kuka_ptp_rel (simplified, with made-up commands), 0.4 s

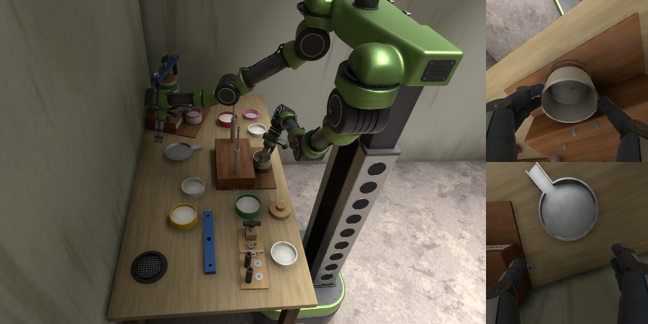R joints 14 44 37 -40 -84 -83, 663 -445 130, 0 0 -100, 27 96 0, 126, tips 0 -75 146, 12 74 147, -12 74 147. L joints -88 30 52 -32 -108 -36, 176 -298 78, 14 -10 -98, 57 82 0, 80, tips 0 54 146, 12 -41 146, -12 -45 147. Torso joints 649. Base. Camera 459 873 1135, -11 -73 -68, -99 10 6

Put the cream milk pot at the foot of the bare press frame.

L: PTP_REL {A1 -0.04, A2 1.15, A3 -4.14, A4 0.47, A5 2.54, A6 1.64}
L: GRIP(65.3)
